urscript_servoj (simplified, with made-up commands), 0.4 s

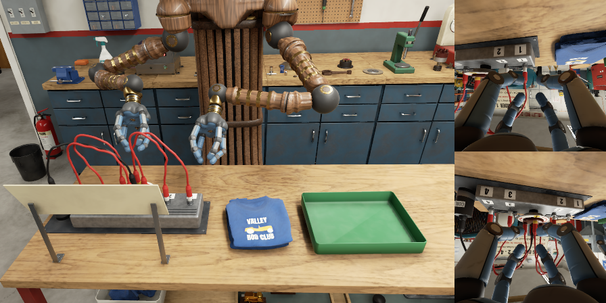R joints 100 69 -104 145 28 -55 0, 612 -354 202, 82 13 -56, 26 78 57, 42, tips 0 -31 179, 31 0 179, 0 31 179, -30 0 179. L joints 24 71 -102 128 10 -96 45, 654 -79 169, 82 -15 -56, -26 77 -59, 42, tips 0 31 179, 31 0 179, 0 -30 179, -30 1 179. Torso joints 358. Base. Camera 1666 50 787, -86 -4 -51, -3 100 -3
right: servoj([1.7422, 1.2066, -1.8237, 2.5292, 0.4909, -0.9604, -0.0084])
right: rq_move(200)
right: set_thumb([0.000, -0.031, 0.179])
right: set_index([0.031, 0.000, 0.179])
right: set_middle([0.000, 0.031, 0.179])
right: set_ring([-0.030, 0.000, 0.179])
left: servoj([0.4192, 1.2317, -1.7851, 2.2336, 0.1784, -1.6694, 0.7900])
left: rq_move(201)
left: set_thumb([0.000, 0.031, 0.179])
left: set_index([0.031, 0.000, 0.179])
left: set_middle([0.000, -0.030, 0.179])
left: set_ring([-0.030, 0.001, 0.179])
set_torso([0.358])
set_base([0.000, 0.000, 0.0000])

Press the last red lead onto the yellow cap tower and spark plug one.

halt
